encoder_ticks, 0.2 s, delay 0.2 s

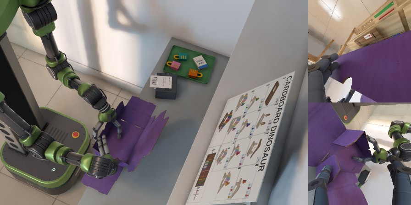R joints 3 31 87 24 -113 -128, 577 -114 898, -40 71 -57, -60 26 75, 126, tips 0 -76 145, 12 74 147, -12 74 147. L joints -25 -1 118 -14 -74 -97, 514 -23 812, 28 -62 -73, 75 62 -23, 100, tips 0 59 145, 12 -57 147, -12 -58 147. Torso joints 506. Base. Camera 998 -696 2471, -18 49 -85, 91 40 4
2088,2404,3043,2327,759,589,126,0,-76,145,12,74,147,-12,74,147,1762,2032,3392,1891,1203,943,100,0,59,145,12,-57,147,-12,-58,147,506,0,0,2048

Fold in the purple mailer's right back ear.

2036,2415,3000,2325,806,633,126,0,-73,146,12,74,147,-12,74,147,1775,2039,3368,1925,1197,939,103,0,63,145,12,-58,147,-12,-57,147,505,0,0,2048
